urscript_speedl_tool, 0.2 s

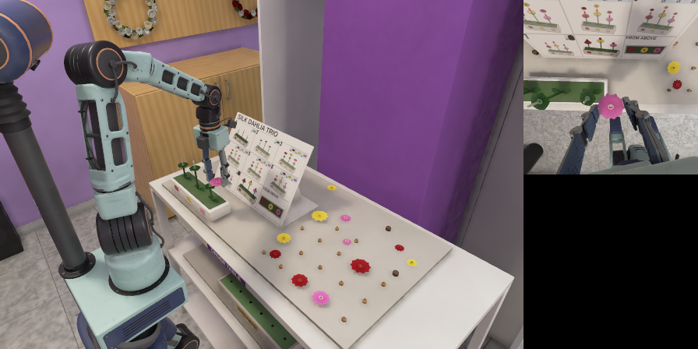R -175 626 992, 1 100 0, 82 -1 -57, 54. Base. Camera 819, -2 53 85, 100 4 0

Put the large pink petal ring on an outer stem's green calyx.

speedl(in_tool([0.054, -0.165, -0.046, -0.01, 0.00, -0.06]), a=5)
rq_move(164)
set_base([0.000, 0.000, 0.00])
